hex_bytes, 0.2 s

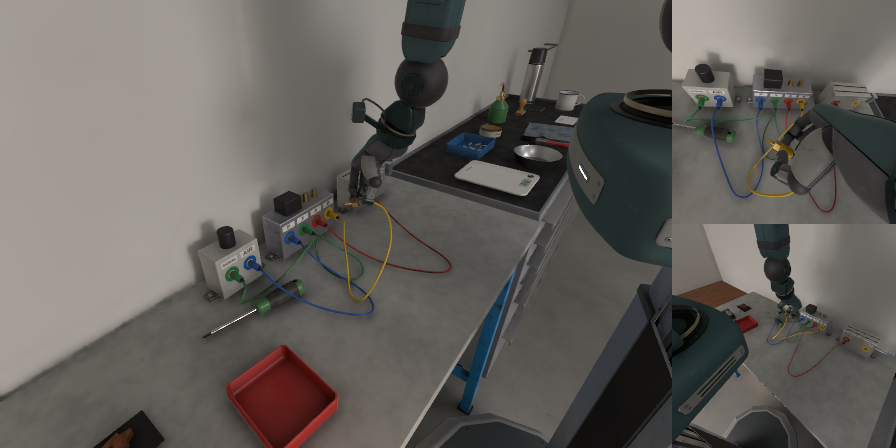R 35 328 561, -19 89 -42, -30 36 89, 1, tips 17 35 105, 19 57 108, 7 45 63. Base. Camera 504, -1 54 84, 100 2 0

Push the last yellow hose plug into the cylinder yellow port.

5C494F7167C38C5A6AFF9800800800800800800800800800800800800
